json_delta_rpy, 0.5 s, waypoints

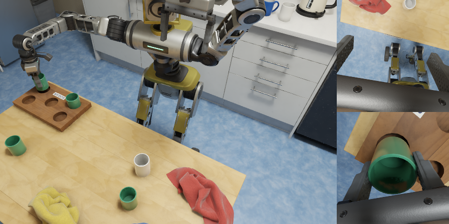R 312 -529 886, 0 -1 -100, 76 65 -1, 58. L 383 220 1322, 21 -2 -98, -9 -100 0, 110. Base. Camera 960 422 1691, -64 -27 -72, -40 92 1

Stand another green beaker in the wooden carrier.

{"right": {"position": {"x": 0.1, "y": 0.1, "z": -9.7}, "grip": 0.48}, "base": {"forward": -0.1, "left": 0.0, "turn_left": 0.0}}
